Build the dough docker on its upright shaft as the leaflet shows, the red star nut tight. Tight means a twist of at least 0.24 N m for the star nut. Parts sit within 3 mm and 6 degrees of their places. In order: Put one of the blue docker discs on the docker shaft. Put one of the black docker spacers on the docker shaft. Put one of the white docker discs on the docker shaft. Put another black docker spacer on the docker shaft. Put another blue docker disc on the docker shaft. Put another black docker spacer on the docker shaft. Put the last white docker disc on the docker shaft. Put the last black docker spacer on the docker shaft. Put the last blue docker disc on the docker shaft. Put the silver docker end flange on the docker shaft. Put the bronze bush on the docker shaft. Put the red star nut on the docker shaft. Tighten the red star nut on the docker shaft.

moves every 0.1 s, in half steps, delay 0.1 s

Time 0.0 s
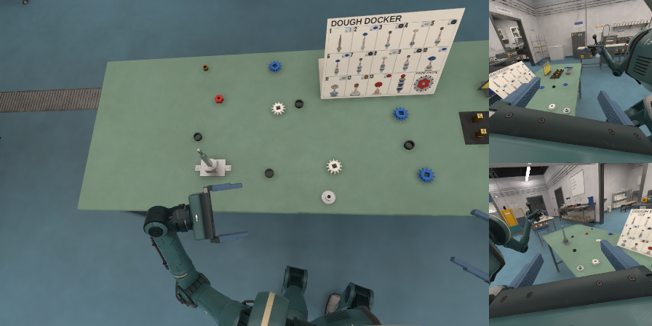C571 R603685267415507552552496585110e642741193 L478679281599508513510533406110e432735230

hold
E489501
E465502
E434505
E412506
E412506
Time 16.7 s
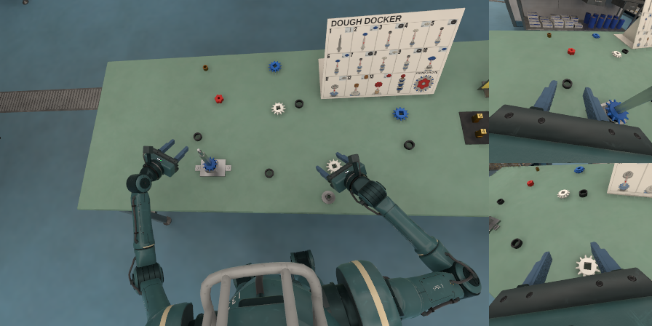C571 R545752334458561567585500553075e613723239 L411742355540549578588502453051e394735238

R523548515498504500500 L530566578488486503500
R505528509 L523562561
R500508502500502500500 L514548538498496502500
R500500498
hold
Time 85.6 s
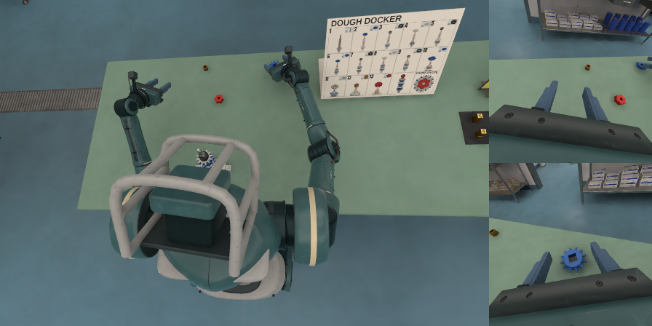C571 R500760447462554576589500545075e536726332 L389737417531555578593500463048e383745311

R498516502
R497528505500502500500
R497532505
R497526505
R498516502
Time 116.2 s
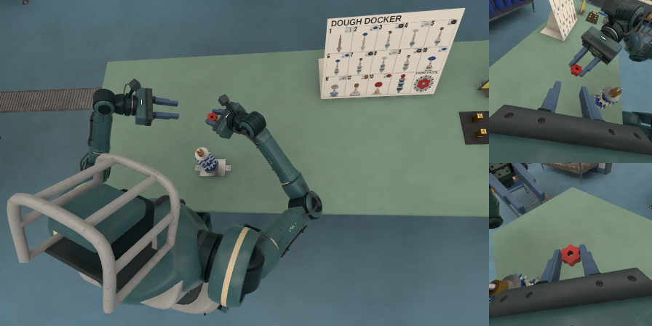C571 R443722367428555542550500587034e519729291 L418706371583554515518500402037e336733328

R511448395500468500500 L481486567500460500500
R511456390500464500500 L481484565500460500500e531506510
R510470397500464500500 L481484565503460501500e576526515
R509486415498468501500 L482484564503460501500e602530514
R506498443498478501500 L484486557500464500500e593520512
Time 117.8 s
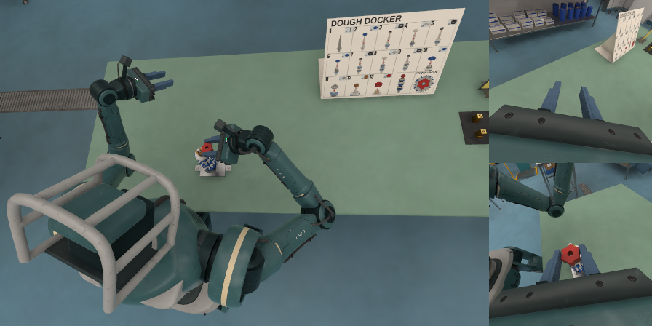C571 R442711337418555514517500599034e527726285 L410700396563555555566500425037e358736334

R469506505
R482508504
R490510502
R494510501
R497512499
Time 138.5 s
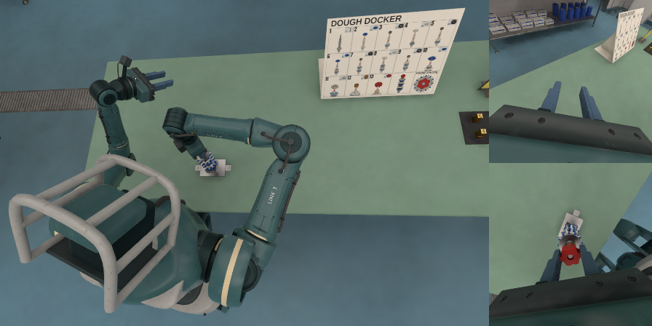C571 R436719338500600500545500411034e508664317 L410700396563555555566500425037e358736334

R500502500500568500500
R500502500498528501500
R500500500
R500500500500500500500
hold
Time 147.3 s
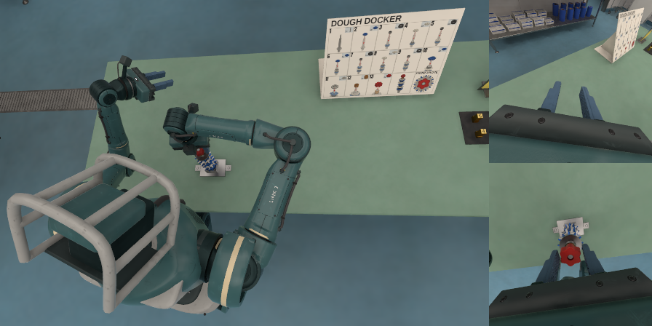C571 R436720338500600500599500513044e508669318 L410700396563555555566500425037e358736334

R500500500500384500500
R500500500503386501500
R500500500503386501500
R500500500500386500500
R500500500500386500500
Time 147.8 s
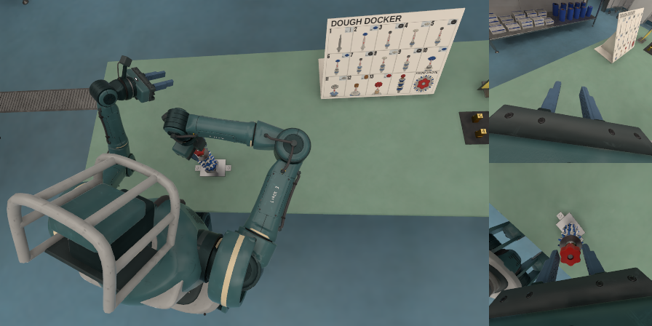C571 R436720337500600500540500592044e509673319 L410700396563555555566500425037e358736334

R500500500501386502500
R500500500501386502500e500502500
R501500502500386500500
R501500502500384500500
R500502500501384502500
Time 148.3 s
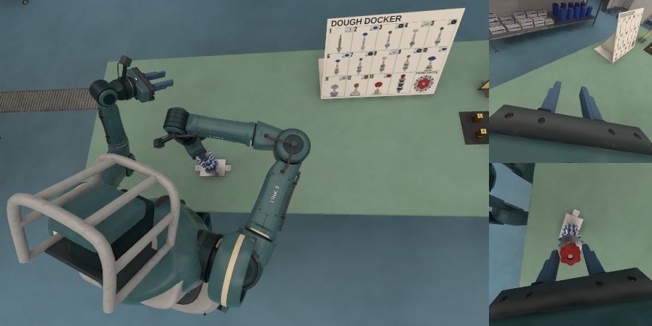C571 R436720338500600500441500581044e508674319 L410700396563555555566500425037e358736334

R500500500501386502500
R500500500502386499500
R500500500502386499500
R499500498500386500500
R500500500501384502500
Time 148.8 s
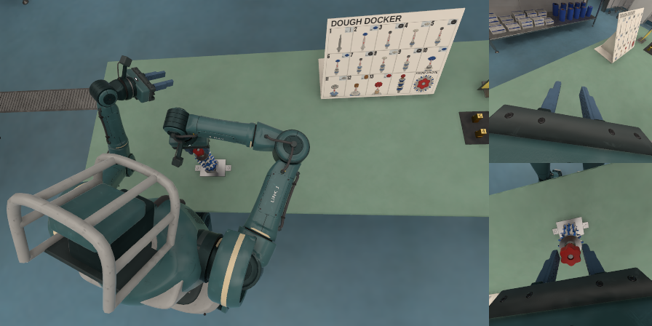C571 R436720338500600500400500492044e508677319 L410700396563555555566500425037e358736334

R500500500501386502500
R500500500500386500500
R500500500500392500500
R500500500500430500500
hold
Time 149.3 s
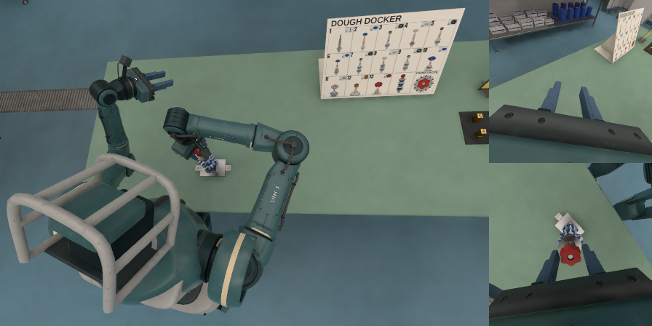C571 R436720338500600500452500412044e508679319 L410700396563555555566500425037e358736334

R500500500500496500500
R500500500500500500460
R500500500500500500460
R500500500500500500461
hold
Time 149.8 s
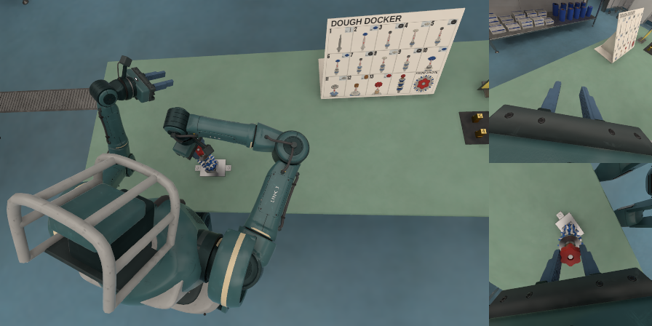C571 R436720338500600500456500410034e508679319 L410700396563555555566500425037e358736334

hold
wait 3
R500500500500544500500
R500500500500588500500
R500500500500610500500
R500500500499610498500
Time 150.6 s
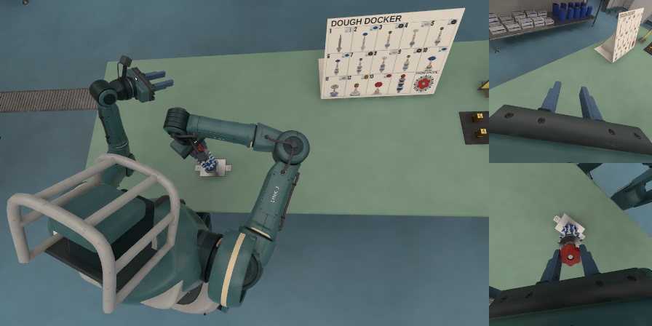C571 R436720338500600500425500434033e508678319 L410700396563555555566500425037e358736334

R500500500499612498500
R500500500499610498500
R500500500499610498500
R500500500497610499500
R502500499497610499500
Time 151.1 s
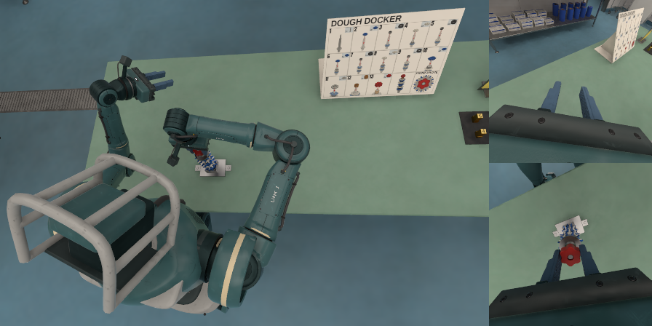C571 R436720338500600501404500527033e508677319 L410700396563555555566500425037e358736334

R502500499497610499500
R500500500497612499500
R500500500497612499500
R499502498497610499500
R499502498498610501500
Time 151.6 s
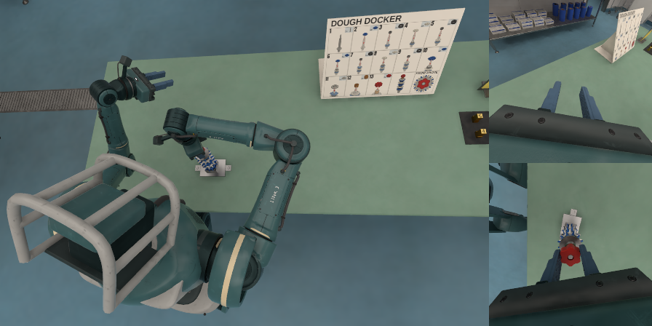C571 R436720338500600501471499596033e508675319 L410700396563555555566500425037e358736334

R499502498498610501500
R499502498498610501500
R499502498496612502500
R499502498496610502500e501484497
R499502498496610502500
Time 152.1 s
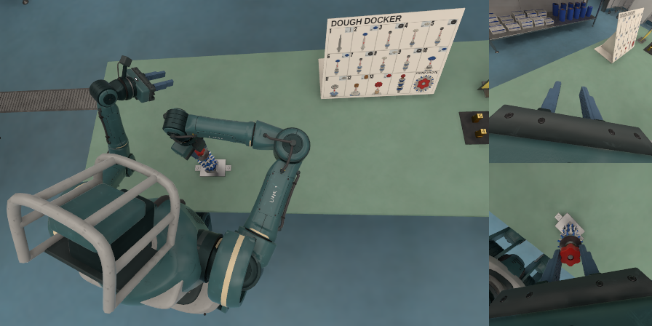C571 R436720338501600501564499577033e508673319 L410700396563555555566500425037e358736334

R499502498498610501500
R499502498499610503500
R499502498499606503500
R498502501499584503500
R498502501499560503500
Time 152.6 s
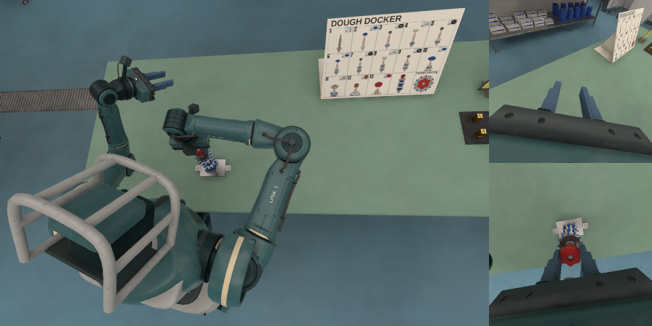C571 R436720338501600501600499492033e508668318 L410700396563555555566500425037e358736334

R498502501499548503500
R498502501499544503500
R498502501499544503500
R497502499499542503500
R497502499501542502500
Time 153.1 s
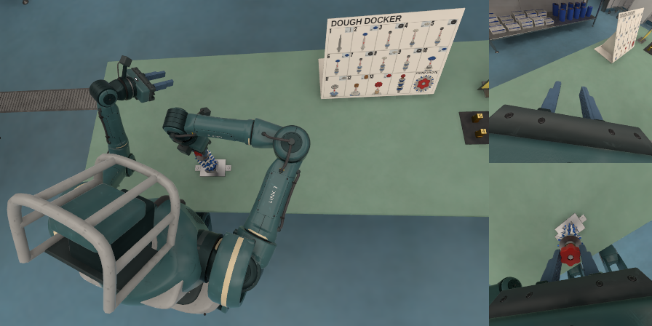C571 R436720338501600500588499452033e508667318 L410700396563555555566500425037e358736334

R499502498501544502500
R500502500499544503500
R500502500499542503500
R498502501501532502500
R498502501501522502500
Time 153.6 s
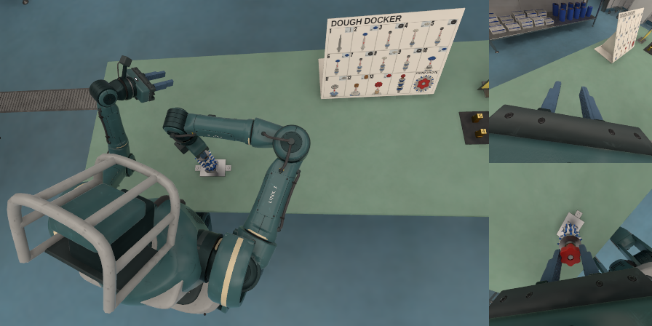C571 R436720338501600500564500423033e508666318 L410700396563555555566500425037e358736334

R500502500501516502500
R500502500501516502500
R500502500501516502500
R500502500501516502500
R500500500500496500500
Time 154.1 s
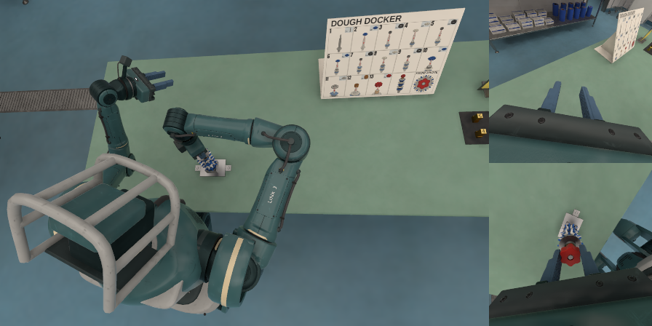C571 R436720338501600500553500415033e508665317 L410700396563555555566500425037e358736334

hold
hold
hold
hold
R500500500500498500523
hold
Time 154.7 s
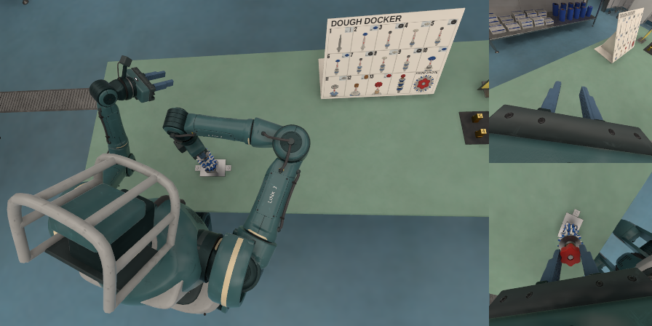C571 R436720338501600500555500417033e508665317 L410700396563555555566500425037e358736334

hold
hold
hold
hold
R500490500
R500468500
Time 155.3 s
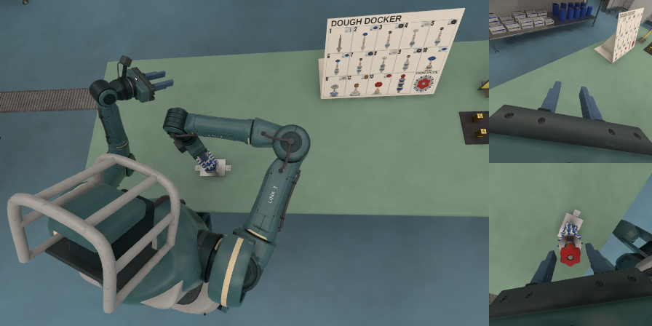C571 R436720338501600500556499417056e508665317 L410700396563555555566500425037e358736334

R505446491500498500500
R513436475500492500500
R524444455500484500500
R532460434500474500500
R539478420500470500500
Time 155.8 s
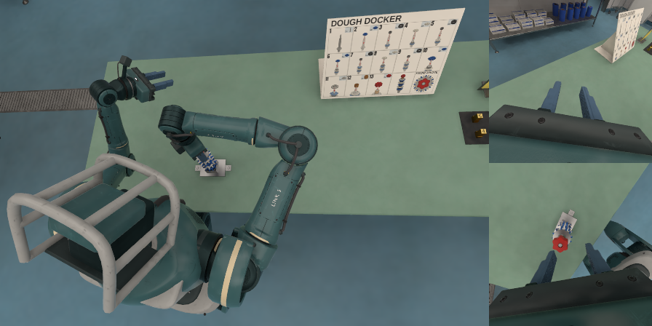C571 R439707331500600500563500422056e511659315 L410700396563555555566500425037e358736334

R542484416500468500500
R538488422499472498500
R530490439499478498500
R521494458497484499500
R509498481
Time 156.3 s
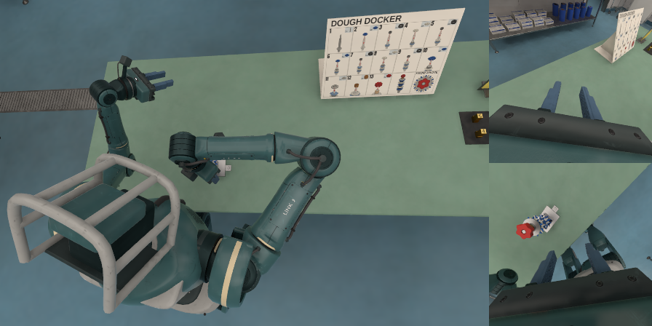C571 R448703312501600501580500439056e522657307 L410700396563555555566500424037e358736334

R502500495
R500500500500500500500
R500500500
hold
hold
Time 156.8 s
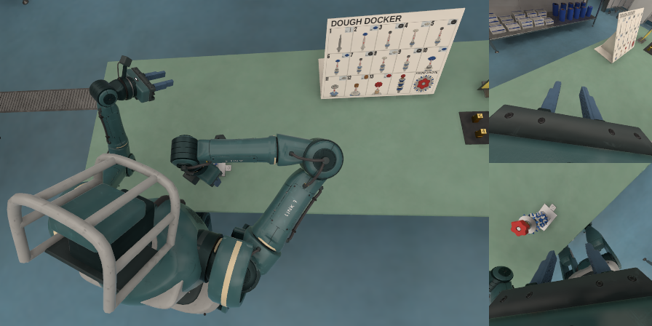C571 R449702310501600500581500441056e523658306 L410700396563555555566500425037e358736334

hold
hold
hold
hold
hold
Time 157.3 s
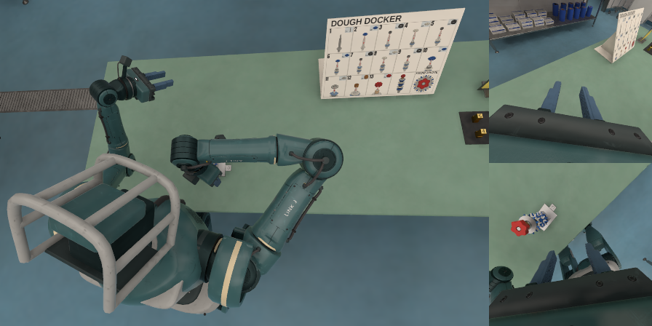C571 R449702310501600500581500441056e523658306 L410700396563555555566500425037e358736334

hold
hold
hold
hold
hold
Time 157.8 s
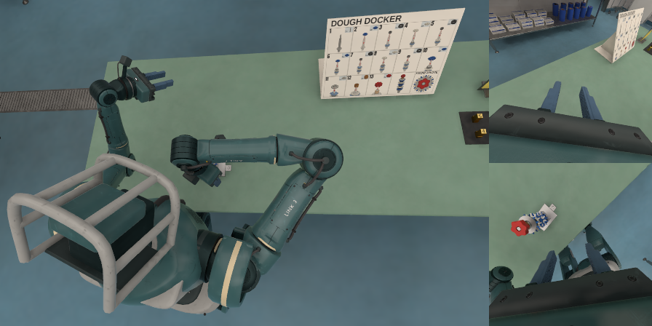C571 R449702310501600500581500441056e523658306 L410700396563555555566500425037e358736334

done
